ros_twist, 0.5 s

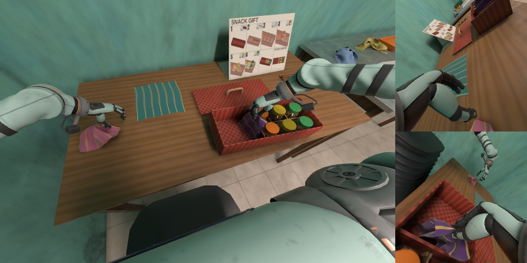R 373 -357 131, 0 0 -100, 28 96 0, 0, tips 12 30 106, 20 40 105, 2 43 106. L 510 182 103, 0 0 -100, -50 87 0, 46, tips 13 -10 105, 18 -69 106, 3 -69 105. Base. Head -17 52. Camera 133 -23 544, 48 -18 -86, -29 -96 4

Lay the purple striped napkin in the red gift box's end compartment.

right_twist: {linear: {x: 0.002, y: 0.035, z: -0.042}, angular: {x: 0.02, y: 0.00, z: 0.01}}
right_gripper: {position: 0.000}
right_thumb: {thumb_x: 0.000, thumb_y: 0.000, thumb_z: 0.000}
right_index: {index_x: 0.000, index_y: 0.000, index_z: 0.000}
right_middle: {middle_x: 0.000, middle_y: 0.000, middle_z: 0.000}
left_twist: {linear: {x: 0.000, y: 0.000, z: 0.000}, angular: {x: 0.00, y: 0.00, z: 0.00}}
left_gripper: {position: 0.046}
left_thumb: {thumb_x: 0.000, thumb_y: 0.000, thumb_z: 0.000}
left_index: {index_x: 0.000, index_y: 0.000, index_z: 0.000}
left_middle: {middle_x: 0.000, middle_y: 0.000, middle_z: 0.000}
cmd_vel: {linear: {x: 0.000, y: 0.000}, angular: {z: 0.000}}
head: {pan: 0.00, tilt: 0.00}
